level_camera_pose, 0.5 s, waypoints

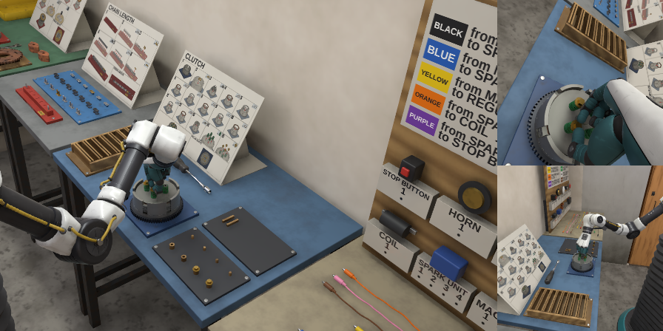R -196 901 1170, 4 100 -5, -44 6 90, 2, tips 17 32 106, 19 54 108, 6 44 74, -10 40 66, -21 39 59. Base. Camera 1852, 4 57 82, 100 -7 0
R451725543504600495456506590002t500500500i500500500m500500500r500500500l500500500 B500500500

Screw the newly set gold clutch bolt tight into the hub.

R451725542497600494539507592000t502511495i502491494m500500495r500500495l501501496
